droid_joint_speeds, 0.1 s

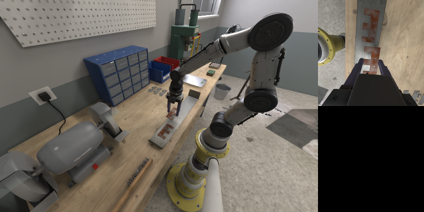R joints -1 -17 29 120 0 47 -92, 250 4 57, 0 0 -100, 100 5 0, 46. Camera 49 431 514, 44 -61 -66, -82 -58 0

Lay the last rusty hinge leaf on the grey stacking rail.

[0.13, 0.00, 0.21, 0.19, 0.00, -0.38, -0.08, 0.55]
